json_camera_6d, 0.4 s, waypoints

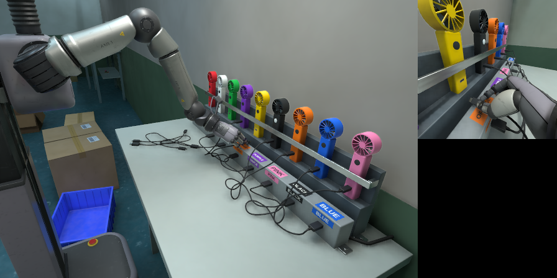R 121 10 881, 65 47 60, 50 33 -80, 0, tips 15 30 104, 15 45 105, 5 37 54, -8 34 48. Base. Camera 1269, 1 -90 -43
{"arm": {"position": [0.121, 0.010, 0.881], "rotation": [0.575, -0.818, 0.019, 0.501, 0.334, -0.798], "gripper": 0.000, "thumb": [0.015, 0.030, 0.104], "index": [0.015, 0.045, 0.105], "middle": [0.005, 0.037, 0.054], "ring": [-0.008, 0.034, 0.048]}, "base": [0.000, 0.000, 0.000]}

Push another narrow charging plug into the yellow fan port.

{"arm": {"position": [0.121, 0.015, 0.883], "rotation": [0.599, -0.801, 0.002, 0.502, 0.374, -0.780], "gripper": 0.000, "thumb": [0.014, 0.039, 0.101], "index": [0.015, 0.036, 0.102], "middle": [0.005, 0.038, 0.053], "ring": [-0.008, 0.035, 0.047]}, "base": [0.000, 0.000, 0.000]}
